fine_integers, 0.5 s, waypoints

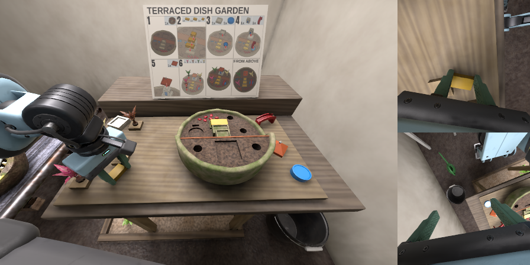R 276 -380 371, 0 0 -100, 0 100 0, 110. L 377 260 36, -1 0 -100, -96 27 1, 43. Base. Head 9 46. Camera 238 12 379, 69 11 -72, 16 -99 0
27635,-38021,37101,-6,31408,0,11000,37737,25983,3552,18977,-24933,-135,4310,0,0,0,1558,8046

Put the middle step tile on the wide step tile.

27632,-38022,37103,-7,31407,-1,11000,38208,24794,5785,19081,-24850,-130,3310,-15,12,2,1558,8041
